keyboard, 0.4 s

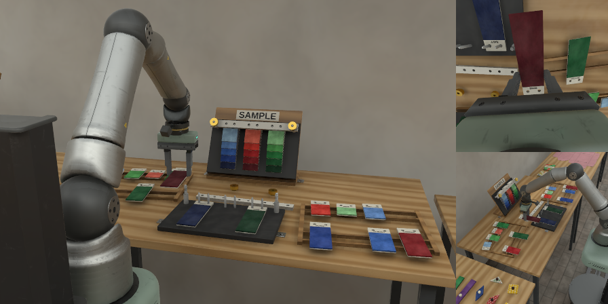R -150 441 1305, -1 100 0, -98 -1 18, 50. Base. Camera 533, 0 28 96, 100 1 0

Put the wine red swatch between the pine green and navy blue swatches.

> d69 f3 s67 e3 x4
